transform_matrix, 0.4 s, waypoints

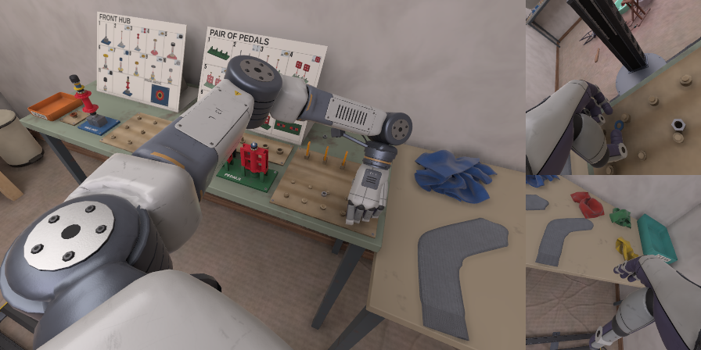R 425 -440 254, 0 0 -100, 100 0 0, 96, tips 15 -12 123, 21 106 124, 4 106 125, -13 107 122, -28 104 102. L 520 189 9, 0 0 -100, 91 40 0, 14, tips 17 -26 107, 17 -67 108, 6 -44 74, -10 -40 66, -21 -39 59. Base. Head 47 46. Camera 105 60 537, 47 51 -72, 74 -68 0
right matrix: 0.000 1.000 0.000 0.425 1.000 0.000 0.000 -0.440 0.000 0.000 -1.000 0.254; gripper: 0.096; thumb: 0.015 -0.012 0.123; index: 0.021 0.106 0.124; middle: 0.004 0.106 0.125; ring: -0.013 0.107 0.122; little: -0.028 0.104 0.102
left matrix: -0.404 0.915 0.000 0.520 0.915 0.404 -0.002 0.189 -0.002 -0.001 -1.000 0.009; gripper: 0.014; thumb: 0.017 -0.026 0.107; index: 0.017 -0.067 0.108; middle: 0.006 -0.044 0.074; ring: -0.010 -0.040 0.066; little: -0.021 -0.039 0.059
base: 0.000 0.000 0.000
head: 0.828 0.800

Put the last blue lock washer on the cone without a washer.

left matrix: -0.405 0.914 0.003 0.520 0.914 0.405 -0.002 0.189 -0.002 0.002 -1.000 -0.006; thumb: 0.017 -0.026 0.106
